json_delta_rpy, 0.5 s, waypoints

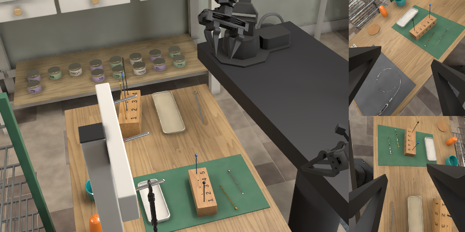R 277 -199 307, 38 56 -74, 88 2 47, 52. L 297 260 284, 56 -53 -63, -83 -40 -40, 66. Camera 773 759 932, -26 -74 -62, -93 37 -5

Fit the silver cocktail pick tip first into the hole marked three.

{"right": {"position": {"x": 30.1, "y": 128.9, "z": -128.7}, "rotation": {"roll": 1.8, "pitch": 11.9, "yaw": 1.8}}, "left": {"position": {"x": -0.5, "y": 0.6, "z": -0.9}, "rotation": {"roll": 0.4, "pitch": 0.1, "yaw": -0.1}}}
